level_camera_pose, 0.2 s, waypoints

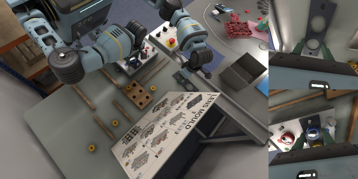R 31 651 460, -2 100 2, -72 0 -69, 58. L 326 698 374, -1 100 1, -78 0 -63, 58. Base. Camera 712, 6 92 39, 100 -6 0
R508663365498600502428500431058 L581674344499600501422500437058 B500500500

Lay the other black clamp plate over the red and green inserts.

R508662365498600502428499431066 L581674344500600501422500437047
